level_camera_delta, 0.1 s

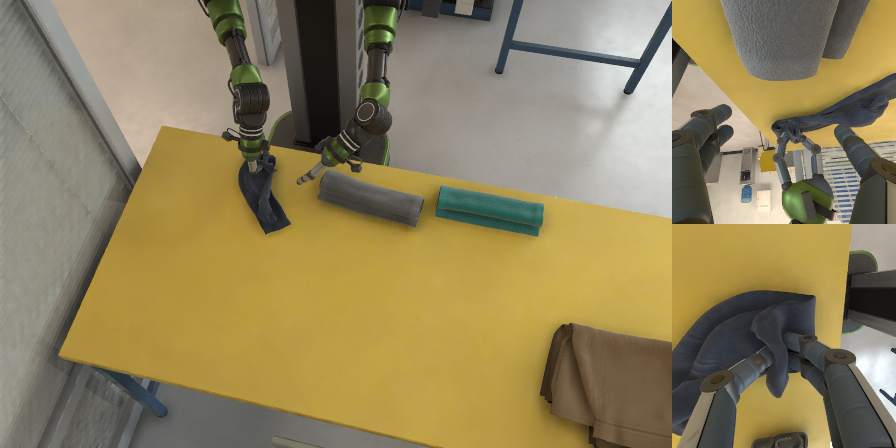R -261 1492 1003, 3 99 15, 23 -16 96, 3, tips 0 -13 146, 12 6 148, -12 7 148. L -112 1453 965, -59 79 17, -43 -13 -89, 105, tips 0 62 146, 12 -60 147, -12 -60 146. Base. Camera 2328, -3 88 47, 100 3 0

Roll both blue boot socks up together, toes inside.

R500501500491499502497t500511495i500490496m500491496 L500500500500500500501t500501500i500500500m500500500 B500500500
